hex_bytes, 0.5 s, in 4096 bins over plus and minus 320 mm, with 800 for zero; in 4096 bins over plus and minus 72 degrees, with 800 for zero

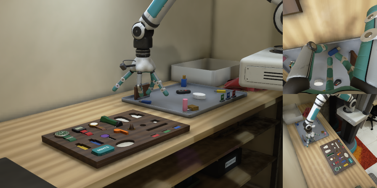R 6 340 1399, 0 100 -1, 30 0 95, 32, tips 0 -24 146, 113 -37 129, 14 19 146, -14 19 146, -107 -35 135. Base. Camera 1179, 0 24 97, 100 1 0

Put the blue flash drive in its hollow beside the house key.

7E08AA8747FD8057D0CBE800800800800800800800800800800800800800800800800800800
